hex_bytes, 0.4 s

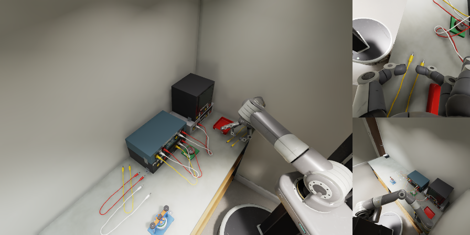R 431 957 848, -44 78 -44, -85 -22 47, 20, tips 0 -23 158, 30 124 157, 0 20 160, -30 124 157. Base. Camera 1017, 0 67 75, 100 1 0

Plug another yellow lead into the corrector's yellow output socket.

7E37FE99F7E983F906DDE800800800800800800800800800800800800800800800
